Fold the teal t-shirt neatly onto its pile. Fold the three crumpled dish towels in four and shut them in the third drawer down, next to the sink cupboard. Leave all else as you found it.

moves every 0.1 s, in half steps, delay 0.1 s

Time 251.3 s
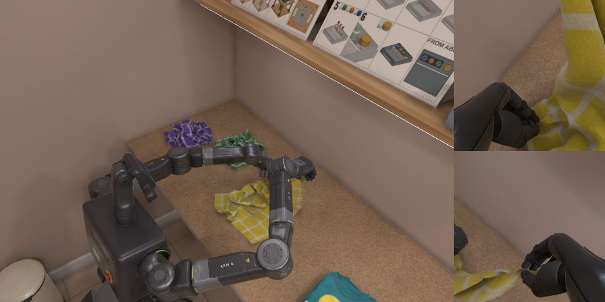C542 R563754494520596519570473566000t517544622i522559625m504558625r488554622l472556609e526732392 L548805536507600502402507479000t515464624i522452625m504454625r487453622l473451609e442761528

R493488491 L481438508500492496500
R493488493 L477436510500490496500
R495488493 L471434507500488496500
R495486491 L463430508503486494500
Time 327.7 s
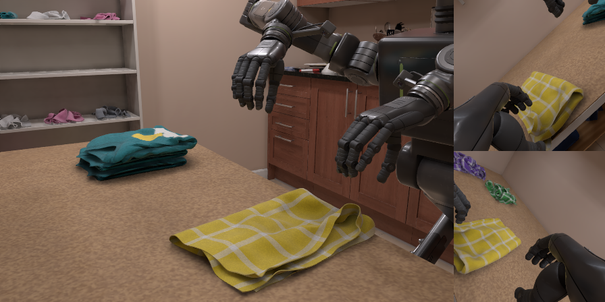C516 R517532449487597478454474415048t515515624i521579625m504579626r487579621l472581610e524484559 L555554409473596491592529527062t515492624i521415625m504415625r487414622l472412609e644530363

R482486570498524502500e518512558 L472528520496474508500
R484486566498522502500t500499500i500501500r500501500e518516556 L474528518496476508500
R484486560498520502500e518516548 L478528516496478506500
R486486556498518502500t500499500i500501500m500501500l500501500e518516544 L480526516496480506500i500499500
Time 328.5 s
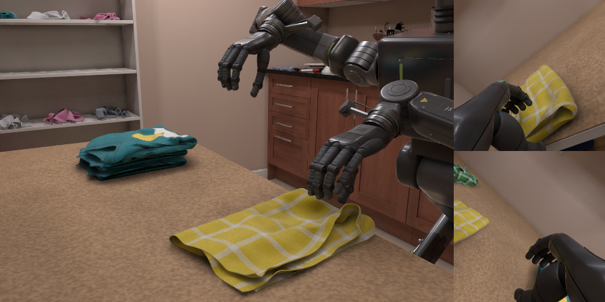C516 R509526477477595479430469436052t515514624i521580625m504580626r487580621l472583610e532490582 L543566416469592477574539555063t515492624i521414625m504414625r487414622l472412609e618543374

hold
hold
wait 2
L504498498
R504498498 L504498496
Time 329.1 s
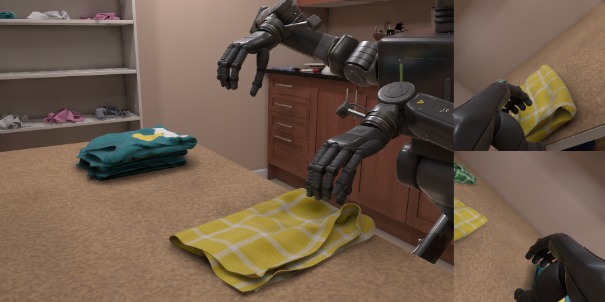C516 R509526477477595479430469436052t515514624i521580625m504580626r487580621l472583610e533490582 L543566416469592476573539555063t515492624i521414625m504414625r487414622l472412609e617543375

hold
hold
hold
L502506500
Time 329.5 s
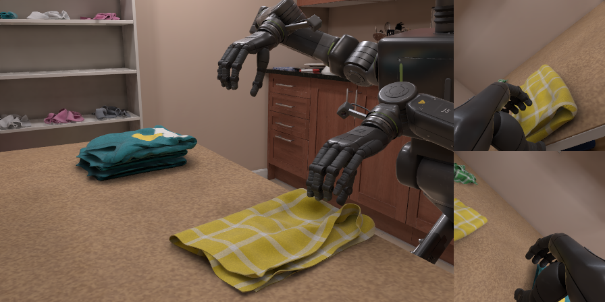C516 R509526477477595479430469436052t515514624i521580625m504580626r487580621l472583610e533490582 L543566416469592476573539555063t515492624i521414625m504414625r487414622l472412609e618543374

L500514498
L500518498502500498500
L500518498e502502500
L500516498e502500500
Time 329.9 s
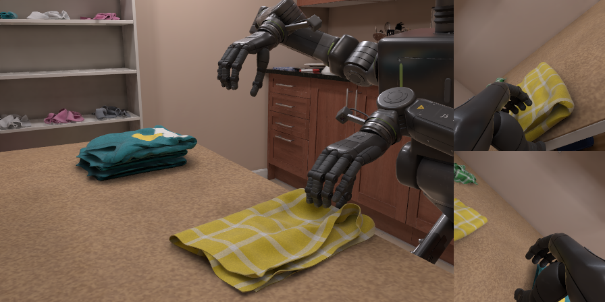C516 R509526477477595479430469436052t515514624i521580625m504580626r487580621l472583610e533490582 L543570416470592477574538556063t515492624i521414625m504414625r487414622l472412609e618545374

L500516498502500500500
L500518498502500498500
L500516498
L500508498
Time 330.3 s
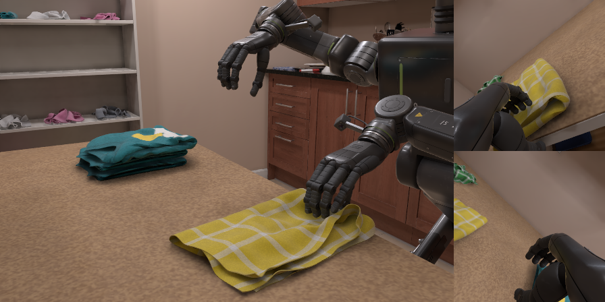C516 R509526477477595479430469436052t515514624i521580625m504580626r487580621l472583610e533490582 L542573416470593478574537556063t515492624i521414625m504414625r487414622l472412609e619546374

hold
hold
hold
L504500502502500498500t500497500i500502500r500505500l500505500
L506500504t500492500i500505500m500502500r500506500l500507500
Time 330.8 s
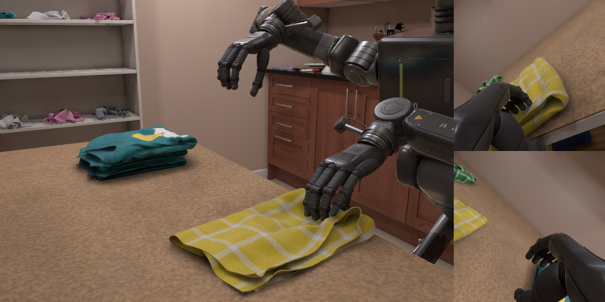C516 R509526477477595479430469436052t515514624i521580625m504580626r487580621l472583610e533490582 L542575415471593478574537556063t515492624i521414625m504414625r487414622l473412609e619546375

L506500504500500500500t500496500m500505500r500504500l500503500
L508498504498500504500t500495500i500504500m500502500r500504500l500503500
L508498504496500504500t500499500m500502500r500502500l500501500
L508498502496500504500t500496500i500505500m500505500r500504500l500504500
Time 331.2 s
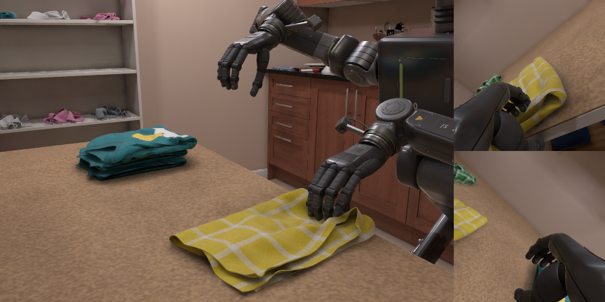C516 R509526477477595479430469436052t515514624i521580625m504580626r487580621l472583610e533490582 L543575416470593477574537556052t515486624i521420625m504417625r487420622l473418610e619547375

L506496504496500506500
L508498504496500506500t500496500i500505500m500505500r500504500l500504500
L508498504496500506500t500497500m500505500
L508498504496500506500t500496500m500501500r500504500l500504500
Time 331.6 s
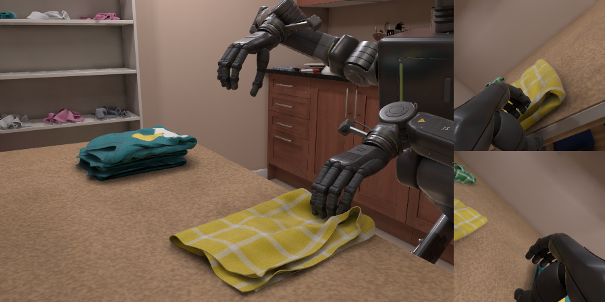C516 R509526477477595479430469436052t515514624i521580625m504580626r487580621l472583610e533490582 L544575417467591475572542555043t515482624i521425625m504423625r487424622l473422610e619548375

L508498504496500506500t500499500m500502500r500502500l500501500
L508500504494500508500t500499500r500504500l500504500
Lt501492499i500504500m500504500r500504500l500504500
Lt500499500i500501500m500502500r500501500l500501500
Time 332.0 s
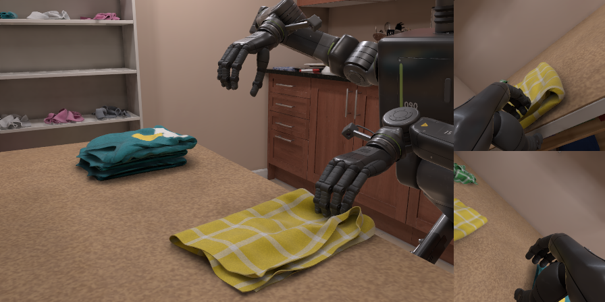C516 R509526477477595479430469436052t515514624i521580625m504580626r487580621l472583610e533490582 L545575418462588472570547553039t515480624i521426625m504425625r487428622l473425610e620549376

L502498500t500497500i500501500r500502500l500502500
Lt500490498i500505499m500503499r500503500l500503500
Lt500499500i500501500m500501500r500501500l500501500
Lt500504501r500497500l500497500
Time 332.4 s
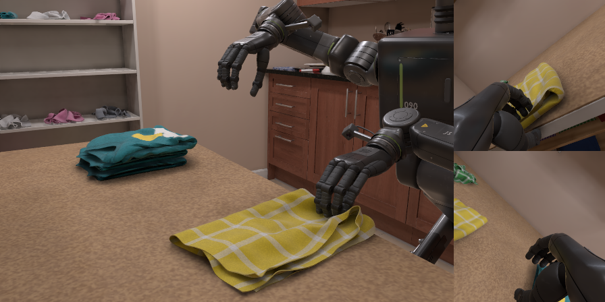C516 R509526477477595479430469436052t515514624i521580625m504580626r487580621l472583610e533490582 L545575418462588471570548553030t515474624i521429625m504428625r487431622l473429610e620549376

Lt500507501
Lt500504500
L502496500t500503500i500498500m500498500r500497500l500497500
L502490500498500504500
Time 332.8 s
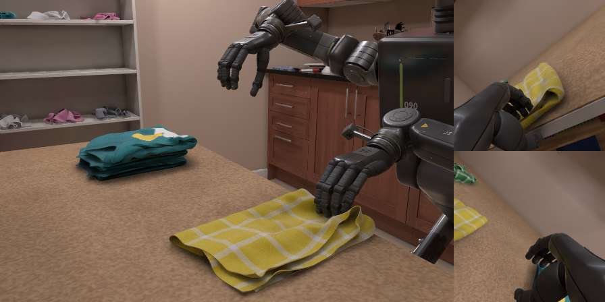C516 R509526477477595479430469436052t515514624i521580625m504580626r487580621l472583610e533490582 L545575418462588471570548553034t515478624i521429625m504429625r487428622l473426610e620549376

L502486500494500508500t500504500i500496500m500496500r500496500l500496500
L502484500492500508500e494492500
L500486498494500506500t500503500i500497500m500497500r500497500l500497500e494490498
L498492496500500502500t500504500i500496500m500496500r500496500l500497500
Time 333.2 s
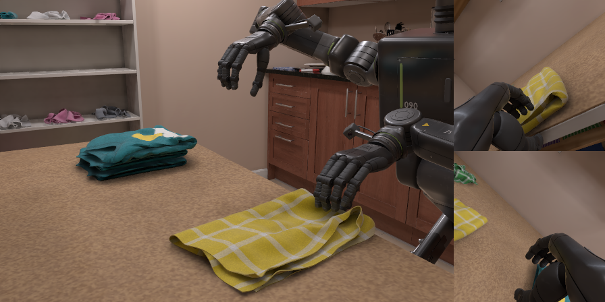C516 R509526477477595479430469436052t515514624i521580625m504580626r487580621l472583610e533490582 L545572418458585467568553551042t515482624i521425625m504425625r487424622l473422610e619548376

L496496494504500496500l500497500
L496498494506500494500t500505500i500495500m500495500r500496500l500496500
L496498496506500494500t500503500i500497500m500497500
L496498494504500494500t500505500i500495500m500495500r500495500l500495500
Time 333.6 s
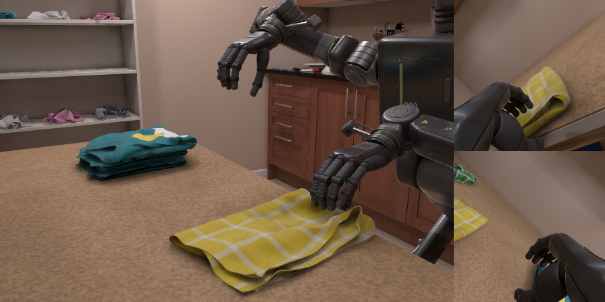C516 R509526477477595479430469436052t515514624i521580625m504580626r487580621l472583610e533490582 L544572417460587470569550552052t515487624i521420625m504419625r487419622l472417610e619547375

L496498494504500494500t500503500i500497500m500498500r500497500l500497500
L496500494506500494500t500505500i500495500m500495500r500495500l500496499
L496500496506500494500t500503500i500498500m500498500r500497500
L496498494504500494500t500506500i500495500m500494500r500494500l500496499
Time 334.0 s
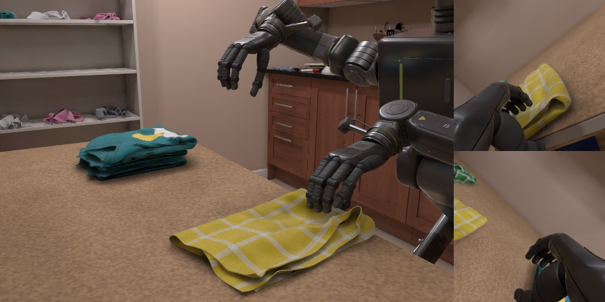C516 R509526477477595479430469436052t515514624i521580625m504580626r487580621l472583610e533490582 L543572416465590473572544554062t515491624i521415625m504415625r487414622l472412609e619546375

L496500496504500494500t500503500i500498500m500497500r500498500
L498504496506500494500t500502500i500498500r500498500
L500506498506500492500l500501501
L500508498506500492500
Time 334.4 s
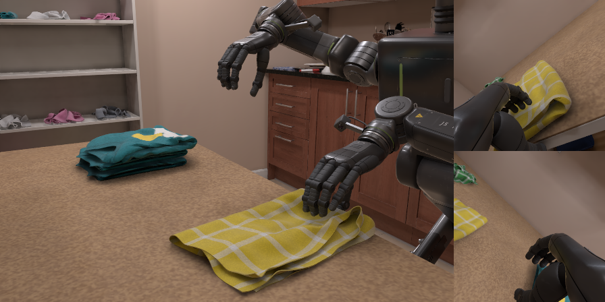C516 R509526477477595479430469436052t515514624i521580625m504580626r487580621l472583610e533490582 L542573415469592477574539556068t515495624i521412625m504411625r487411622l472409608e619546374

L500508500506500492500t500499500m500501500r501501500l500501500
L502508500506500492500
L502506500506500494500r500501500
hold
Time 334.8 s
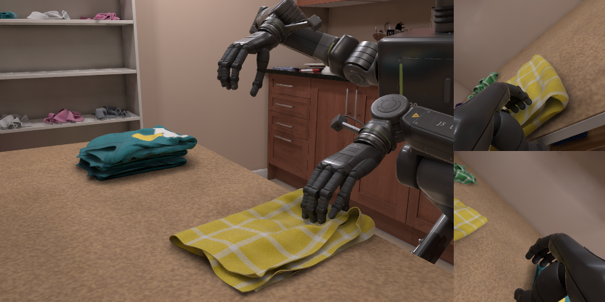C516 R509526477477595479430469436052t515514624i521580625m504580626r487580621l472583610e533490582 L542575415475595481576531557068t515495624i521412625m504412625r488411622l473413610e619546375

L502500498
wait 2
L504500500t500499500i500501500r500503500l499499499
L506500502500500498500t500494500i500504500m500501500r500506500l499502499
L506500504t500497500i500503500m500502500r500501500l499497499
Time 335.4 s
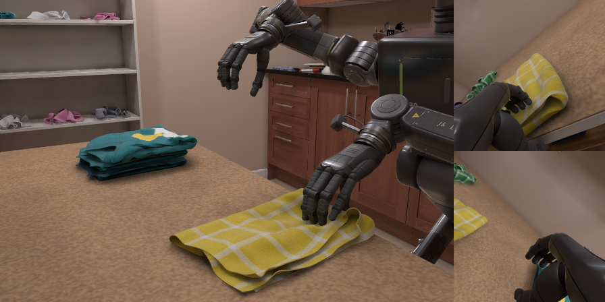C516 R509526477477595479430469436052t515514624i521580625m504580626r487580621l472583610e533490582 L542576415476595482576530557067t515494624i521412625m504411625r487413622l473415610e619546375

L506500504500500502500t500495500i500506500m500505500r500505500l500500499
L508500504498500504500t500496500i500506500l500503499e500496500
L508498504t500495500i500506500m500508500r500505500
L508498504498500502500t500496500i500506500m500505500r500503500l500504500
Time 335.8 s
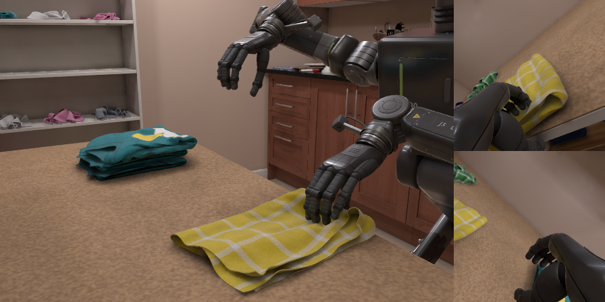C516 R509526477477595479430469436052t515514624i521580625m504580626r487580621l472583610e533490582 L543576416475595480576532557057t515488624i521417625m504414625r487419622l473417609e619546375

L508500504498500504500t500496500i500505500m500505500r500505500l500505500
L508500504498500504500t500496500i500505500m500505500
L508500504498500504500t500496500i500505500m500508500r500505500l500505500
L508500506496500504500t500496500i500505500m500505500
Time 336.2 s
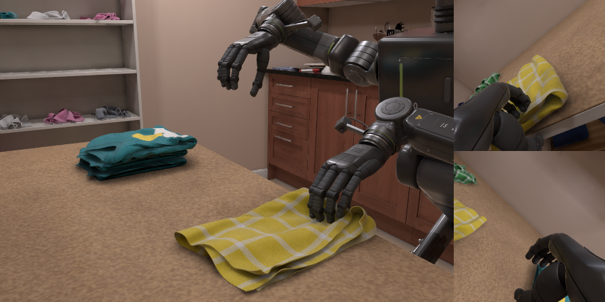C516 R509526477477595479430469436052t515514624i521580625m504580626r487580621l472583610e533490582 L544576417472594479575535557048t515483624i521422625m504418626r487424622l473422609e619546375

L508500506496500504500i500505500m500506500
L506500502498500504500m500506499
L504500500m500506499
Lt500496499m500502499r500503500l500503500
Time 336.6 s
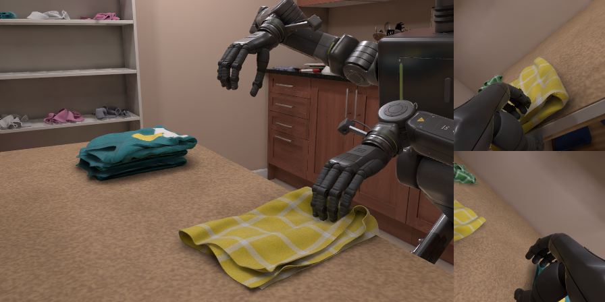C516 R509526477477595479430469436052t515514624i521580625m504580626r487580621l472583610e533490582 L545576417469592477573539556041t515480624i521425625m504422626r487426622l473425609e619547375

Lt501490498i499506499m500503499
Lt500501500i500501500m500501500r500500499l500499500
Lt500497500i500504500m500503500r500502500l500501500
Lt500496500r500502500l500502500
Lt500494499i500505499m500504499
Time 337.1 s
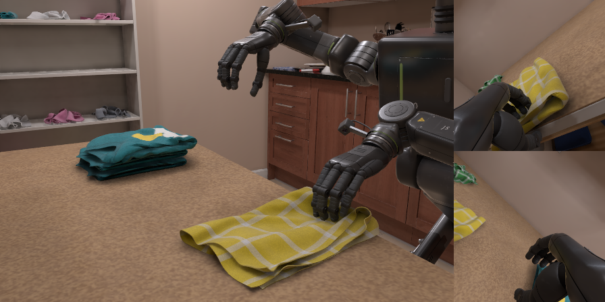C516 R509526477477595479430469436052t515514624i521580625m504580626r487580621l472583610e533490582 L545575417469592477573539556036t515475624i521426626m504423625r487429622l473427609e619547375

Lt500505501i500501500m500505500r500497500l500497500
Lt500507501i500501500
Lt500507501m500505500
Lt500502500m500506499
Lt500498500i500502500m500504499r500501500l500501500
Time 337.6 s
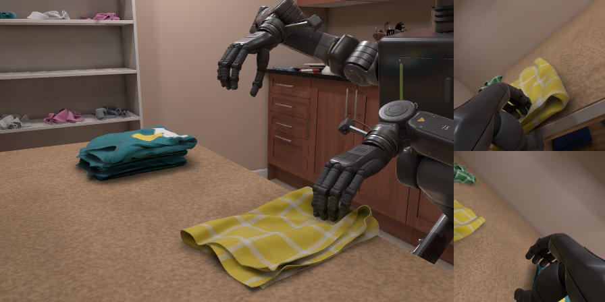C516 R509526477477595479430469436052t515514624i521580625m504580626r487580621l472583610e533490582 L545575417469592477573539556040t515480625i521426626m504424626r487427622l473425609e619547375

L504502502500500500500t500496499m500503499r500505500l500505500
L508502504498500502500t500489498i500505499m500504499
L510502504496500506500t500495500i500506500m500501500r500504500l500504500
L510500506494500508500l500502500
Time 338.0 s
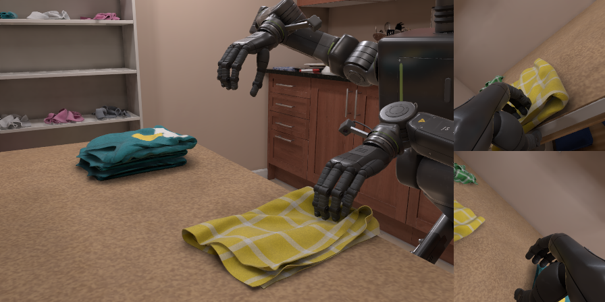C516 R509526477477595479430469436052t515514624i521580625m504580626r487580621l472583610e533490582 L545575418467591475573541555032t515474623i521428625m504425625r487431622l473429609e619548375

L510500506494500508500t500499501i500506500r500504500l500504500
L510500506492500510500t500501500i500503499m500501499r500502500l500502500
L510500504492500510500t500494498i499506498m500504499r500502500l500502500
L508498504494500508500t500498500i500506499m500503500r500504500l500503500
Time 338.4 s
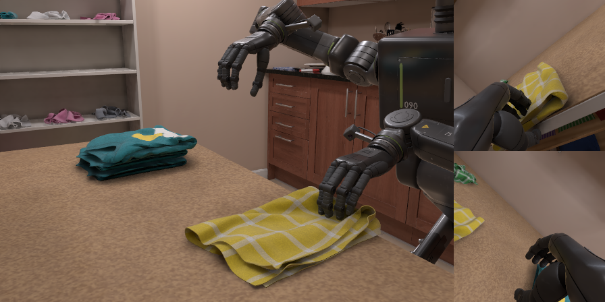C516 R509526477477595479430469436052t515514624i521580625m504580626r487580621l472583610e533490582 L547576419461587470570549553030t515473624i521431626m504426625r487434622l473432609e620549376

L506496504496500506500t500498500i500505500m500508500r500506500l500505500
L506494504496500506500t500499501i500504500m500508500r500506500l500505500
L506494504496500506500t500497500i500505500m500505500r500506499l500505500
L504494502i500505500m500505500r500506499l500505500
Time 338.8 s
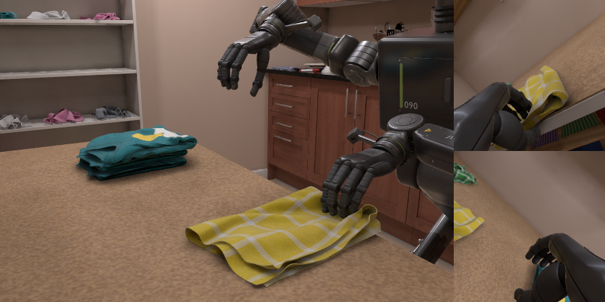C516 R509526477477595479430469436052t515514624i521580625m504580626r487580621l472583610e533490582 L547575419457584467567554551019t515470624i521436625m504435625r487440622l472438609e619550376

L502494500t500496500i500505500m500505500r500506500l500505500
L502492498502500498500i500506500m500505500r500505500l500505500
L502494498502500496500t500496500i500506500m500505500r500506500l500505500
Lt500495500i500507500m500505500r500507499l500505500e496492498
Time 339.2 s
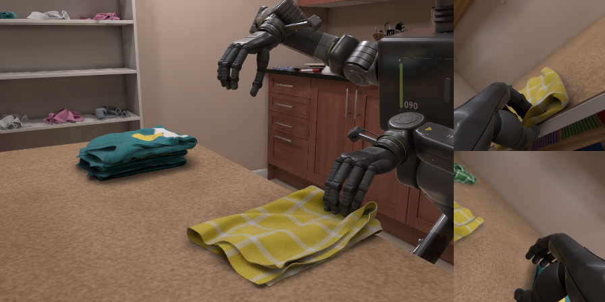C516 R509526477477595479430469436052t515514624i521580625m504580626r487580621l472583610e533490582 L548574419457584467567554551011t515467624i521442626m504440625r487446622l472444609e619550376

Lt500494500i500507499m500505500r501507499l500505500
Lt500493500i500508499m500505500l500505500
Lt499492499i500504499m500505500
Lt499496499m500506500
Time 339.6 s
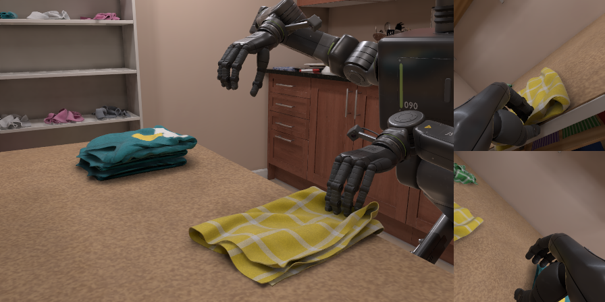C516 R509526477477595479430469436052t515514624i521580625m504580626r487580621l472583610e533490582 L548573419458584467567554551005t516466626i522446627m504445626r487451622l472450609e619549376

Li499503499m500507499
Lt500486496i499508498m501504498
L504504500t501477493i499512496m501505496
Lt502471489i498516494m501507495
Lr501504498
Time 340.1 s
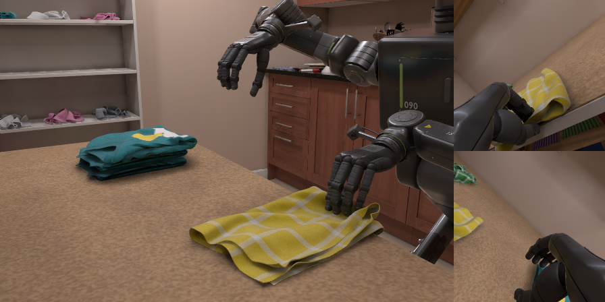C516 R509526477477595479430469436052t515514624i521580625m504580626r487580621l472583610e533490582 L547573419457584467567554551003t516464626i522446627m504446626r487451622l472451609e619549376

Lt502473489
hold
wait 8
L500486498502500496500
L498464496504500494500
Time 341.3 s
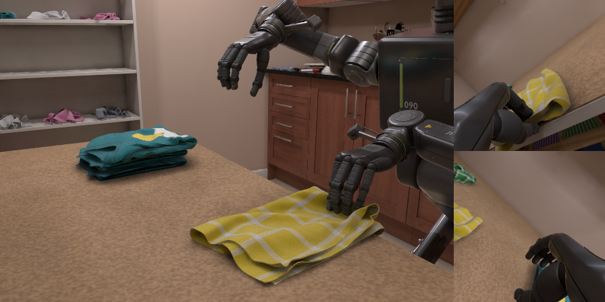C516 R509526477477595479430469436052t515514624i521580625m504580626r487580621l472583610e533490582 L547573419457584467567554551001t515463626i519446626m504447625r488451622l472451609e619549376

L494450494506500494500r500502499
L490444492506500494500e488466494
L486442490504502494500e488462492
L482438486504502494500e490462492
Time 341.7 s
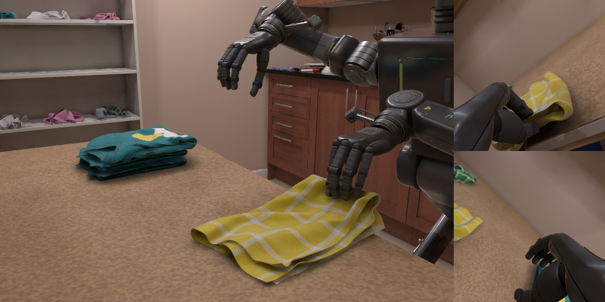C516 R509526477477595479430469436052t515514624i521580625m504580626r487580621l472583610e533490582 L546564418461587471570549553000t515462625i519447626m504447625r488453621l472451609e617544375

L476434482506502492500e492460492
L472430478508502492500e492458494
L470428476508502492500e490456494
L468426474506502492500
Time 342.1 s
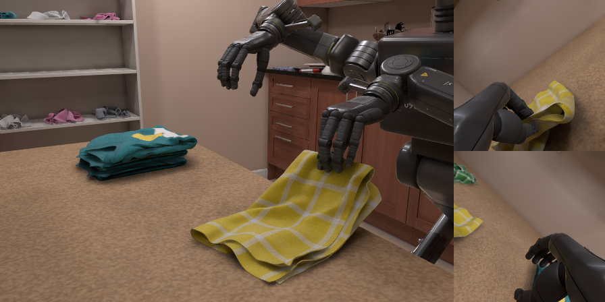C516 R509526477477595479430469436052t515514624i521580625m504580626r487580621l472583610e533490582 L540550415466591475573542554000t515462625i519447626m504447625r488453621l472451609e615535374

L466422472506502492500
L466420472506502492500
L468422474506504492500
L468424476506504492500
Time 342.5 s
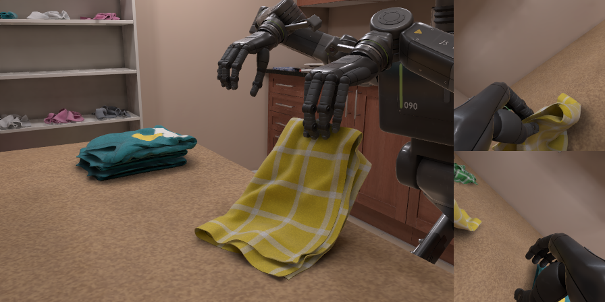C516 R509526477477595479430469436052t515514624i521580625m504580626r487580621l472583610e533490582 L533534409472594480577534554000t515462625i519447626m504447625r488453621l472451609e611526374

L468426476504502494500e484452510
L470432476504502496500e486454510
L474436476504504496500
L476444478504504496500
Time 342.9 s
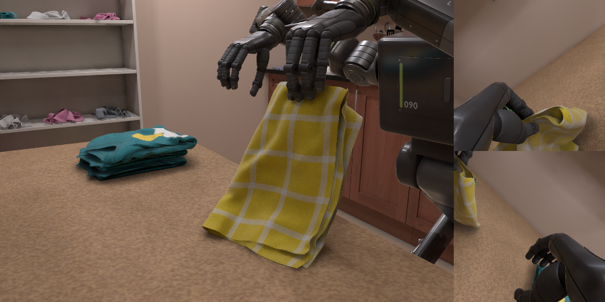C516 R509526477477595479430469436052t515514624i521580625m504580626r487580621l472583610e533490582 L526519404477596484580528554000t515462625i519447626m504447625r488453621l472451609e607515376

L478444482502502496500
L480448482502502496500
L480454484502502498500
L482458484502500498500
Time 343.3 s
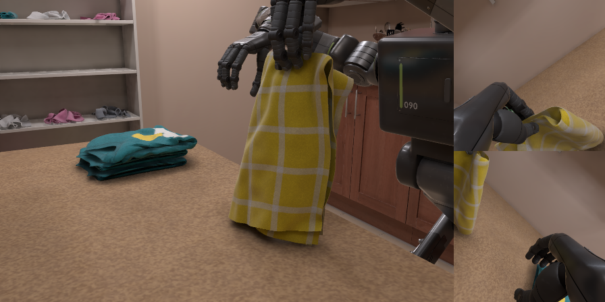C516 R509526477477595479430469436052t515514624i521580625m504580626r487580621l472583610e533490582 L520507400481597487582523552000t515462625i519447626m504447625r488453621l472451609e604508379

L492474490502500498500
L500490496
hold
hold
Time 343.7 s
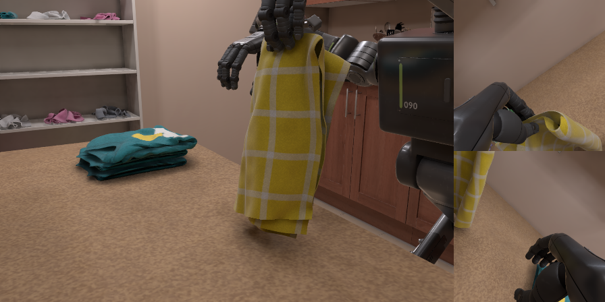C516 R509526477477595479430469436052t515514624i521580625m504580626r487580621l472583610e533490582 L517502398483598489583521552000t515462625i519447626m504447625r488453621l472451609e602504382

hold
hold
hold
hold
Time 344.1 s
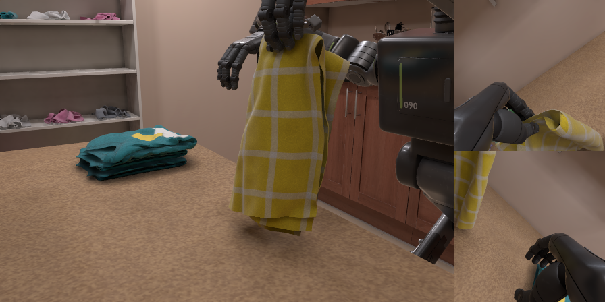C516 R509526477477595479430469436052t515514624i521580625m504580626r487580621l472583610e533490582 L517502398482598489583521552000t515462625i519447626m504447625r488453621l472451609e602504382

hold
hold
hold
hold
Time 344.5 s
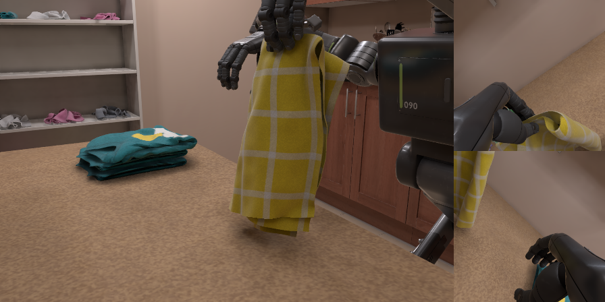C516 R509526477477595479430469436052t515514624i521580625m504580626r487580621l472583610e533490582 L517502398482598489583521552000t515462625i519447626m504447625r488453621l472451609e602504382

hold
hold
hold
hold
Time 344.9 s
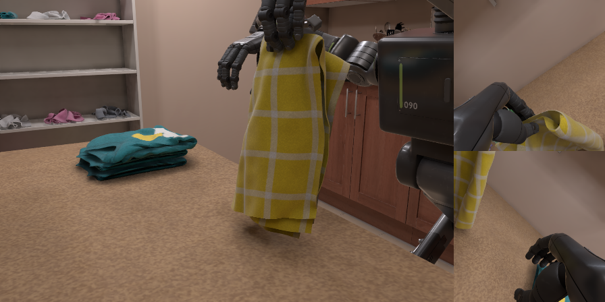C516 R509526477477595479430469436052t515514624i521580625m504580626r487580621l472583610e533490582 L517502398482598489583521552000t515462625i519447626m504447625r488453621l472451609e602504382

hold
hold
hold
hold
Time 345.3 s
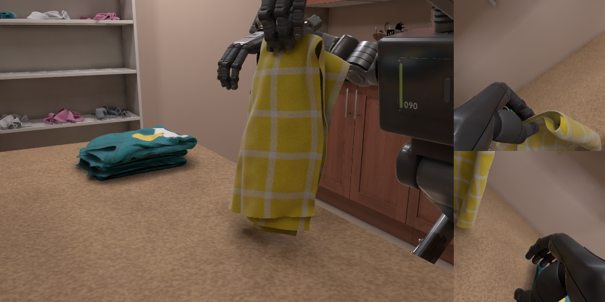C516 R509526477477595479430469436052t515514624i521580625m504580626r487580621l472583610e533490582 L517502398482598489583521552000t515462625i519447626m504447625r488453621l472451609e602504382

hold
hold
hold
hold
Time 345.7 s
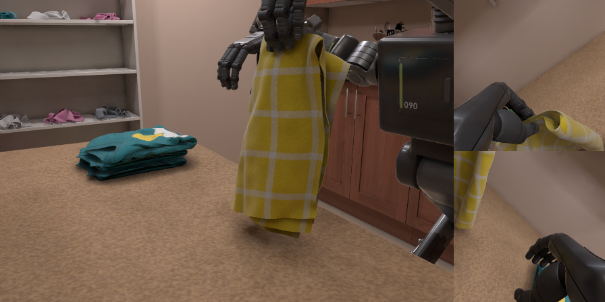C516 R509526477477595479430469436052t515514624i521580625m504580626r487580621l472583610e533490582 L517502398482598489583521552000t515462625i519447626m504447625r488453621l472451609e602504382

hold
hold
hold
hold
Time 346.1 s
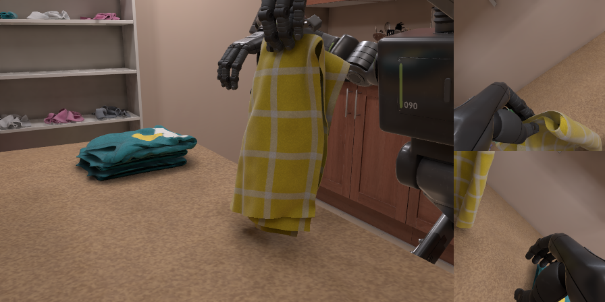C516 R509526477477595479430469436052t515514624i521580625m504580626r487580621l472583610e533490582 L517502398482598489583521552000t515462625i519447626m504447625r488453621l472451609e602504382

hold
hold
hold
hold
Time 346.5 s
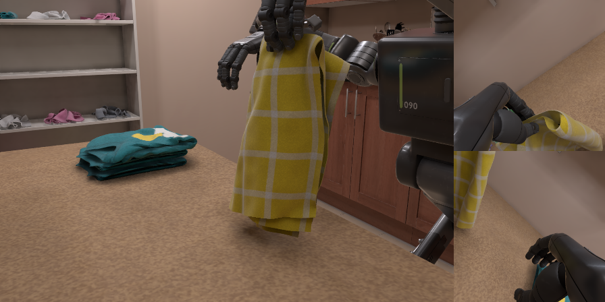C516 R509526477477595479430469436052t515514624i521580625m504580626r487580621l472583610e533490582 L517502398482598489583521552000t515462625i519447626m504447625r488453621l472451609e602504382

hold
hold
hold
hold
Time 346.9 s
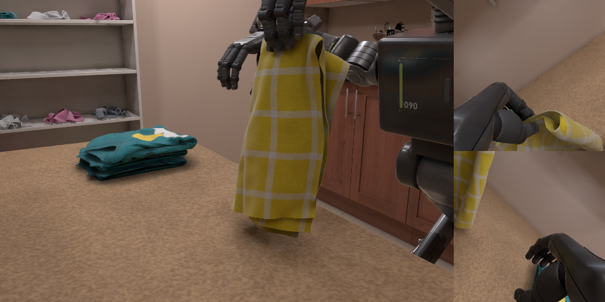C516 R509526477477595479430469436052t515514624i521580625m504580626r487580621l472583610e533490582 L517502398482598489583521552000t515462625i519447626m504447625r488453621l472451609e602504382

hold
hold
hold
hold
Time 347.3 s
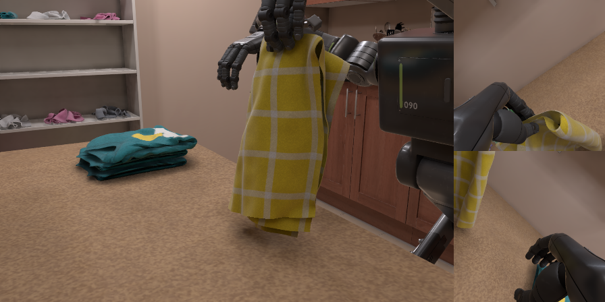C516 R509526477477595479430469436052t515514624i521580625m504580626r487580621l472583610e533490582 L517502398482598489583521552000t515462625i519447626m504447625r488453621l472451609e602504382

hold
hold
hold
hold
